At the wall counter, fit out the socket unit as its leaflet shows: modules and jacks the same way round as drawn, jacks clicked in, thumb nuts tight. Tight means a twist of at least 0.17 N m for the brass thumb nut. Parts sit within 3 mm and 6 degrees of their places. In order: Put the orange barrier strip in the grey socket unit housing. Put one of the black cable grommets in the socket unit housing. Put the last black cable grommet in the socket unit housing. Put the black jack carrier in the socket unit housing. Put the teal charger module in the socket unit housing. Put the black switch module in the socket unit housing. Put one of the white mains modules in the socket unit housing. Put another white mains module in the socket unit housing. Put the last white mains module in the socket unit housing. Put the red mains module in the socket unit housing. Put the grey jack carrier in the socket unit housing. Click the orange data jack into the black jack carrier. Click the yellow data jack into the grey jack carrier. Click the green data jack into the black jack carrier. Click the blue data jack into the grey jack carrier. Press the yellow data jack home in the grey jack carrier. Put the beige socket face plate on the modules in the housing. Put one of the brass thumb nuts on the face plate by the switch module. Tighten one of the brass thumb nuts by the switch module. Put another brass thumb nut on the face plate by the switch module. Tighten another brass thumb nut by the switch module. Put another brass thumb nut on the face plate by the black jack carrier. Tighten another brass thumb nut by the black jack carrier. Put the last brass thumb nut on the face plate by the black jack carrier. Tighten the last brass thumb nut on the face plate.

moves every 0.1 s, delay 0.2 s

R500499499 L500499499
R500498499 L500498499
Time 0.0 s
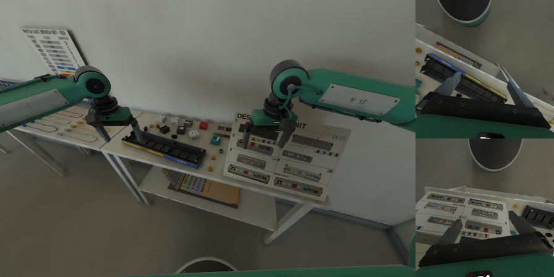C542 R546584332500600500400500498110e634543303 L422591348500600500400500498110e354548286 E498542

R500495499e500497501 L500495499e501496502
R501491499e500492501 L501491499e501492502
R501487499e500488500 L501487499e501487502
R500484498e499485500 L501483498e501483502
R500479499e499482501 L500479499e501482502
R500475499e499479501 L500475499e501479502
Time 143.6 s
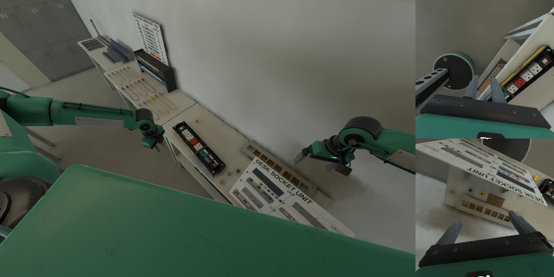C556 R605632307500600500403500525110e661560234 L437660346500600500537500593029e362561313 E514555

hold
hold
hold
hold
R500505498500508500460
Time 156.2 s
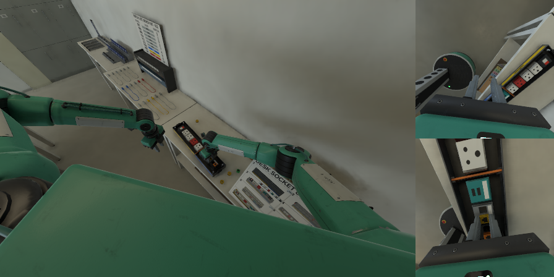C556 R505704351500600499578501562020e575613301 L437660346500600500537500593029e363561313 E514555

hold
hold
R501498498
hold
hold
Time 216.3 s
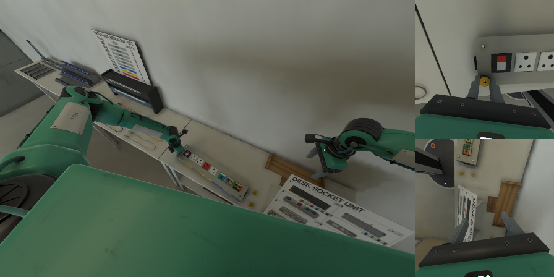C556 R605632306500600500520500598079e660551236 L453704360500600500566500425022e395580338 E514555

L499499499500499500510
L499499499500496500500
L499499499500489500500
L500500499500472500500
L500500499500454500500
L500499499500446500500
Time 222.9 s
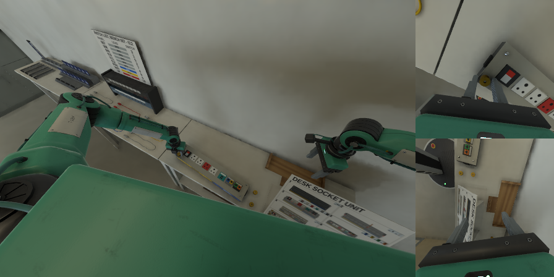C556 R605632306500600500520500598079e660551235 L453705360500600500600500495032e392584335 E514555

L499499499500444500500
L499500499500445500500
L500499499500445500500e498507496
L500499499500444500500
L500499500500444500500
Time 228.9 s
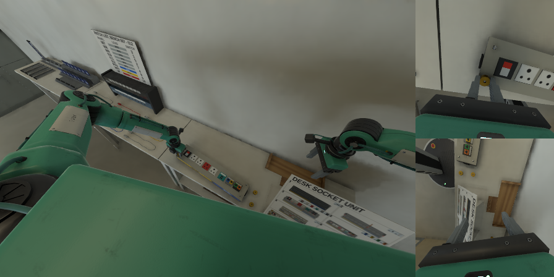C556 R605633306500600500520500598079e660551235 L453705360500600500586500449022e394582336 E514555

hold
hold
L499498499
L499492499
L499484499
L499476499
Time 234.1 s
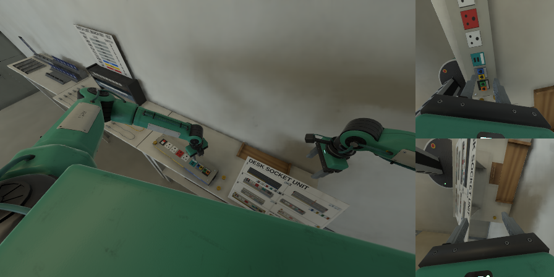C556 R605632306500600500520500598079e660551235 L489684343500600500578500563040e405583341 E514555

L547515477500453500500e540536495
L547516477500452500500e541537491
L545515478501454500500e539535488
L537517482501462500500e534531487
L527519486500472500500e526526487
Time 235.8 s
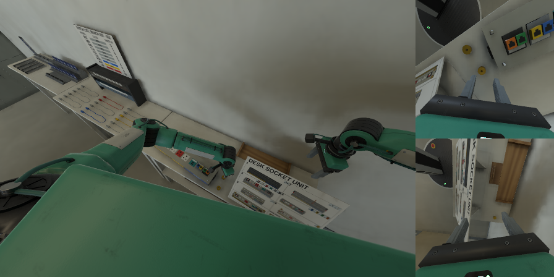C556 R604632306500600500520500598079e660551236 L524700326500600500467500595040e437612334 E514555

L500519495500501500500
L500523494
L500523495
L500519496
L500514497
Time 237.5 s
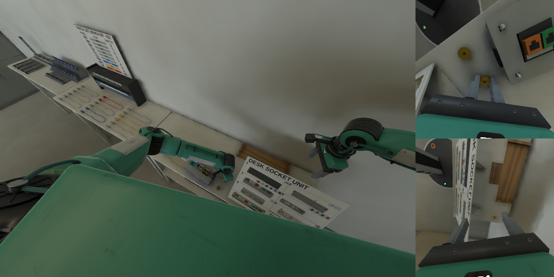C556 R604632306500600500520500598079e660551236 L525715324500600500468500595023e441620329 E514555

L499462500e495482513
L496451501500498501500e490479515
L484454509500488501500e478481512
L469466519500476500500e464486506
L457482528500466500500e454492499
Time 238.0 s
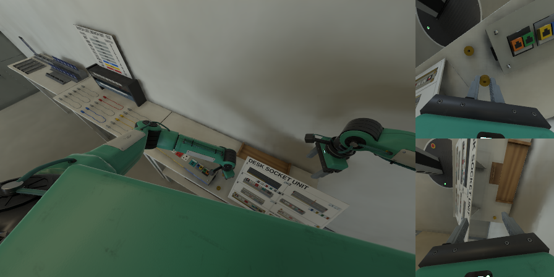C556 R604632306500600500520500598079e660551236 L525701324500600500467500595023e438613334 E514555

L450495532500460500500e452497493
L447501534500457500500e452498489
L448501534500457500500e455497487
L448501534500457500500e458496486
L448501534500458500500e462496486
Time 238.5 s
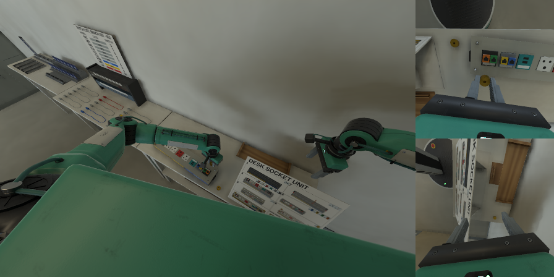C556 R605632306500600500520500598079e660551236 L504692339500600500419500558023e415609333 E514555

L447501535500457500500e465495486
L448501534500458500500e469494486
L447501535501457500500e472494486
L448501534501457500500e477494488
L448501534500458500500
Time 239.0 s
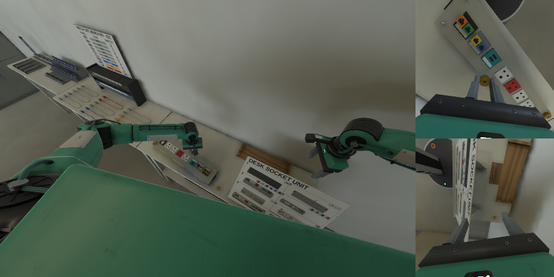C556 R605632306500600500520499598079e660551235 L476693358500600500401500483023e395606325 E514555

L449501534500458500500
L448501534500457500500
L448501534500457500500
L448500534501458501500e494496498
L449500533501458501500e497496501
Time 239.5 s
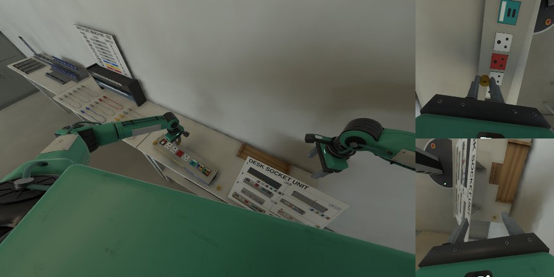C556 R605632306500600500520500598079e660551236 L449694377500600500444500417023e384604319 E514555

L452500532501461500500
L459500528500466500500
L470504519500475500500
L482507511501485501500
L492508505501493501500
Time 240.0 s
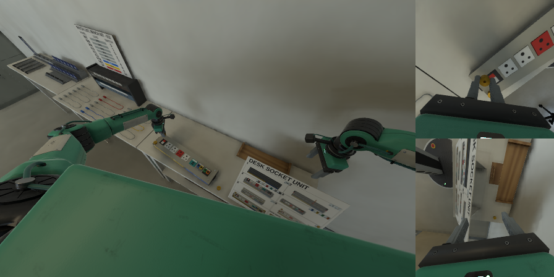C556 R605632306500600500520500598079e660551235 L423694394500600500513500401023e382603318 E514555

L498507501
hold
L499500498500500500500
hold
L500499499
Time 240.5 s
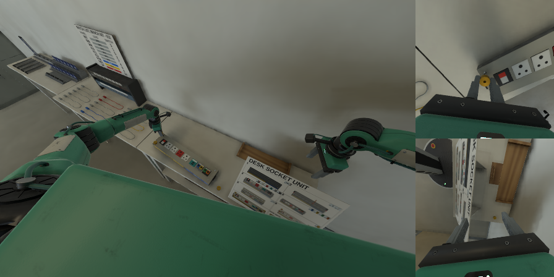C556 R605632306500600500520500598079e660551235 L419698397500600500528500404023e385605319 E514555

hold
hold
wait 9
L503501500
L506505502
L505508502
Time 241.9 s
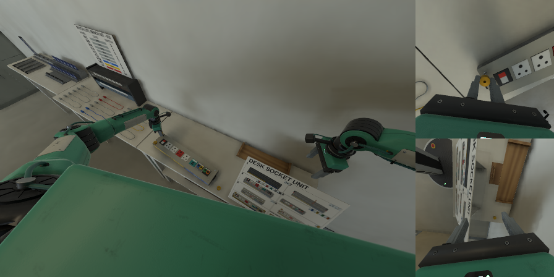C556 R605632306500600500520500598079e660551235 L419698397500600500528500404023e385605319 E514555

L502510500
L500508498
L500505498
hold
hold
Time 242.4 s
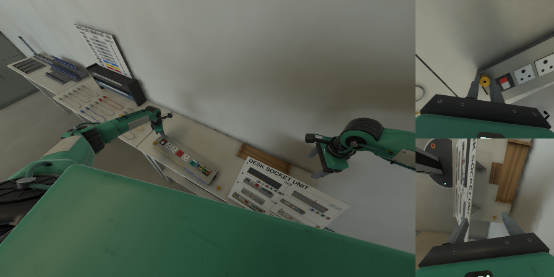C556 R605632306500600500520500598079e660551235 L420703398500600500528500404023e388607320 E514555

hold
hold
L500501500
L500502499
L500501499500504500500
L500500499500511500500
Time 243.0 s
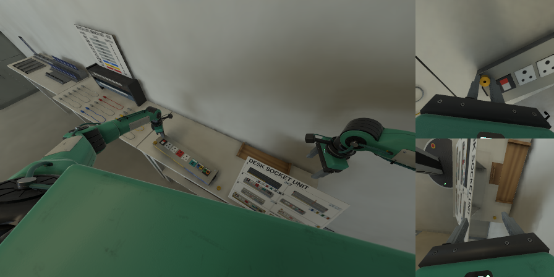C556 R605632306500600500520500598079e660551235 L420704398500600500528500404023e389608320 E514555

L500500499500528500500e503497504
L500500499500546500500
L500500499500554500500
L500500499500556500500
L500500499500556500500e502495504
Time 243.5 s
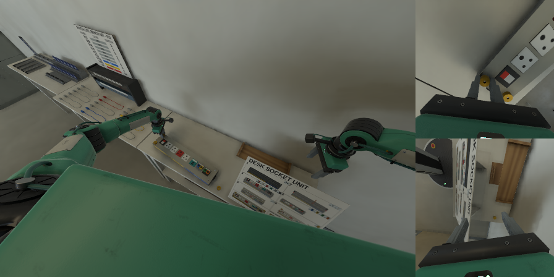C556 R605632306500600500520499598079e660551236 L420704398500600500479500402022e389607321 E514555

L500500499501556500500
L500500499500556500500
L500500499500557500500
L500500499500556500500e503497504
L500500499500556500500
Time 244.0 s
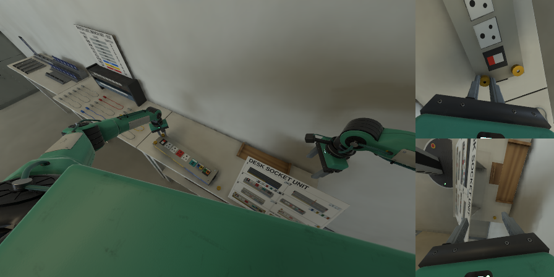C556 R605632306500600500520500598079e660551236 L420704398500600500405500468022e389605322 E514555

L500500499500557500500
L500500499500556500500
L500500499500556500500e503497504
L500500499501556500500
L500500499500556500500
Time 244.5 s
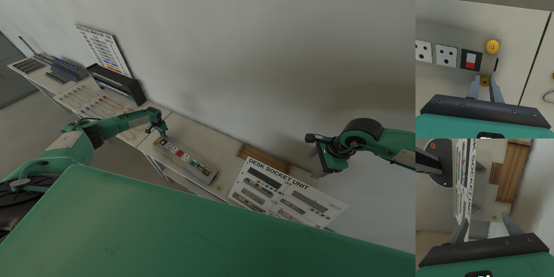C556 R605632306500600500520500598079e660551236 L420704398500600500424500565022e389603323 E514555

L500500499500555500500
L500500499500555500500e504498504
L500500499500557500500
L500500499501557500500
L500500499500556500500
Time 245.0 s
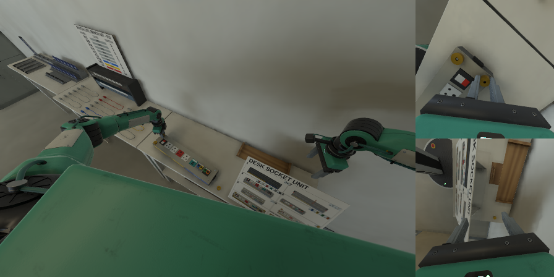C556 R605632306500600501520499598079e660551236 L420704398500600500517500599022e389602324 E514555

L500500499500556500500e503497504
L500500499500556499500
L500500499500556500500
L500500499501553500500
L500500499501533499500
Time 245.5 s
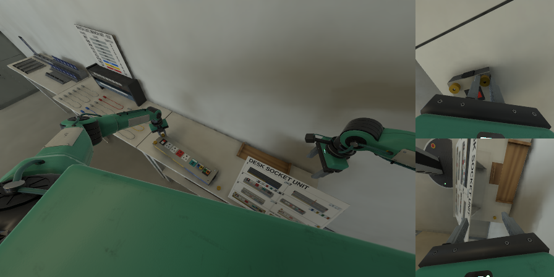C556 R605632306500600500520500598079e660551236 L420704398500600500593500536022e389600325 E514555

L500500499500513499500
L500500499500502500500
hold
hold
L500499499500495500510
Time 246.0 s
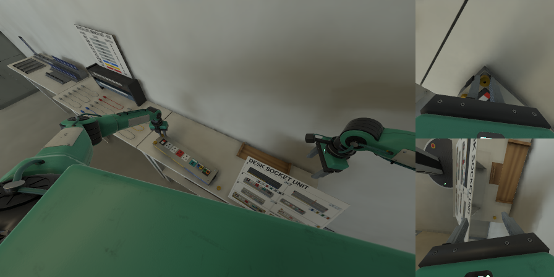C556 R605632306500600500520499598079e660551236 L420704398500600500600500496022e389600325 E514555

L500498499500489500500
L500498499500473500500e503499502
L499498499500456500500
L500498499500448500500
L500499498500447500500
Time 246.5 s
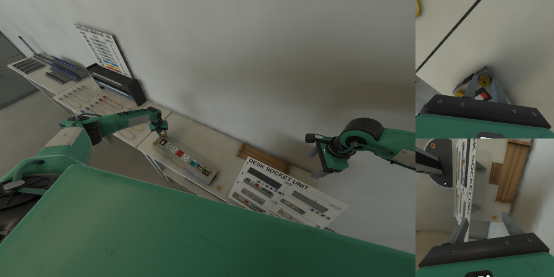C556 R605632306500600500520500598079e660551235 L420704398500600500597500524032e389600325 E514555

L500499499500448500500e502502500
L499499499500447500500
L500499500500448500500
L500499499500447500500
L500499499500447500500e503502500
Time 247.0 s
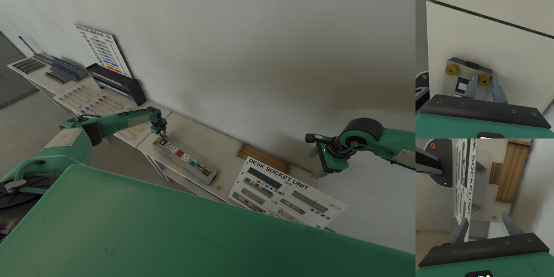C556 R605632306500600500520500598079e660551235 L420704398500600500536500593032e388600325 E514555

L499499499500448500500
L500499499500448500500
L500499498500448500500
L500499498500447500500e502501500
L500499499500447500500
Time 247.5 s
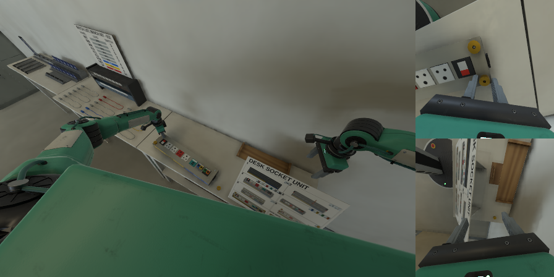C556 R605632306500600500520500598079e660551235 L420704398500600500444500583032e388602324 E514555

L500499500500448500500
L500499499500448499500
L500499499500448499500
L500499498500448500500e503503501
L500499499500448500500
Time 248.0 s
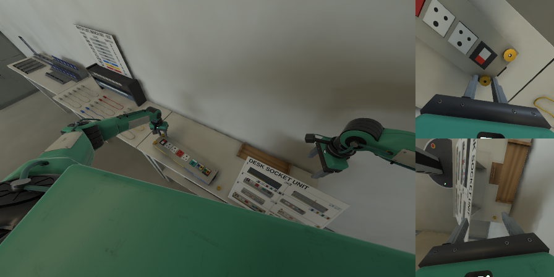C556 R605632306500600500520500598079e660551235 L420704398500600500400500500032e388604322 E514555

L500499500500448500500
L500499499500447500500
L500499499500448500500e503503500
L500499499500448500500
L500498499500448499500
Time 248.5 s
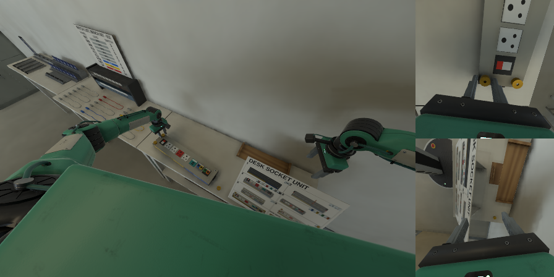C556 R605632306500600500520500598079e660551235 L420704398500600500443500418032e389606321 E514555

L500499498500447499500
L499499499500452500484e504503500
L500500499500473500500
L500499500500499500500
L500499499501525500500
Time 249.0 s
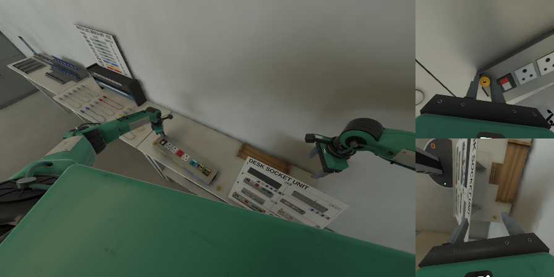C556 R605632306500600500520499598079e660551235 L420704398500600500529500404024e389608320 E514555

L500499499501544500500
L500499499500553500500
L500499499500554500490e502495506
L500499499501554500500
L500499499501554500500
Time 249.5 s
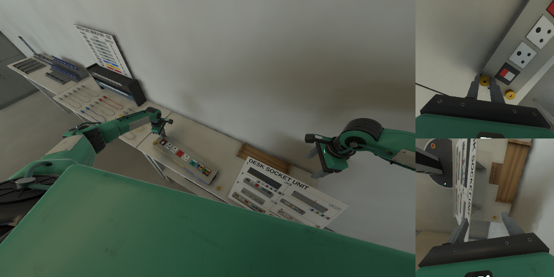C556 R605632306500600500520500598079e660551235 L420704398500600500467500406024e389607321 E514555

L500499499501553500500
L500499499501554500500
L500499499500554500500e504496505
L500499499500554500500
L500499499500554500500
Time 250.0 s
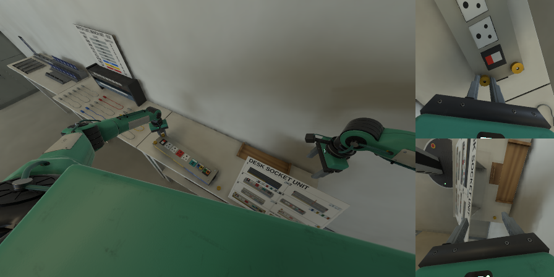C556 R605632306500600500520499598079e660551235 L420704398500600500403500476024e388605322 E514555

L500499499501555500500
L500499499501554500500e502496504
L500499499500553500500
L500499499500554500500
L500499499500555500500
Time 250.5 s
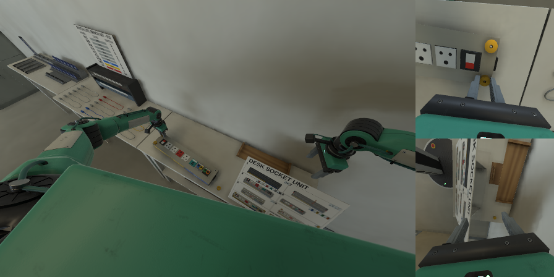C556 R605632306500600500520499598079e660551235 L420704398500600500426500568024e388603323 E514555

L500499499501554500500
L500499499501554500500e502497504
L500499499501554500500
L500499499501554500500
L500499499501554500500
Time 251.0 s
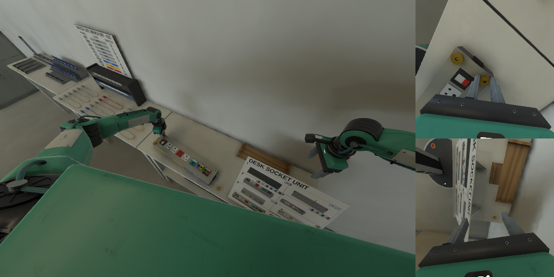C556 R605632306500600500520500598079e660551235 L420704398500600500517500598024e389601324 E514555

L500499499501555500500e503497504
L500499499501554500500
L500499499501554500500
L500499499501554500500
L500499499500550499500
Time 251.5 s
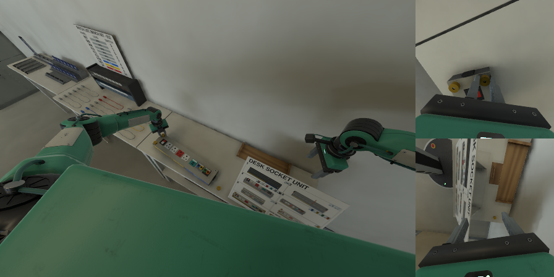C556 R605632306500600500520499598079e660551235 L420704398500600500592500539024e389600325 E514555

L500499499500532499500
hold
L500499499500502500500
hold
L500499499500499500510
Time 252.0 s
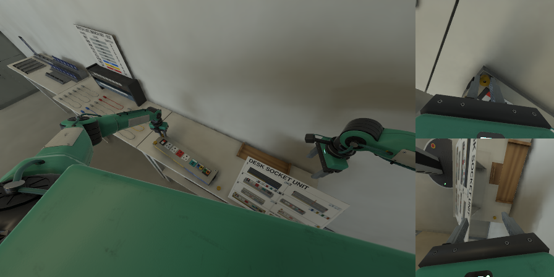C556 R605632306500600500520500598079e660551235 L420704398500600500598500482024e389600325 E514555

L500499499500496500508
L500499499500490500500
L500499499500472500500e502498501
L500499499500454500500
L499499499500446500500
L500499499500444500500
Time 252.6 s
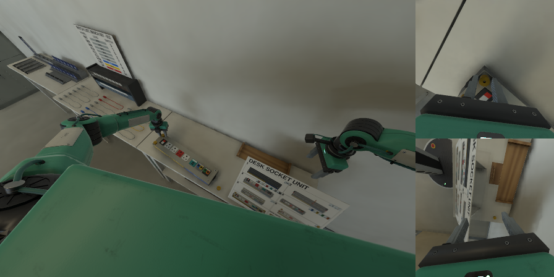C556 R605632306500600500520500598079e660551235 L420704398500600500600500502032e389600325 E514555

L500499499500443500500e502502500
L500499499500444500500
L499499499500444500500
L500499498500443500500
L500499499500443500500e504502501
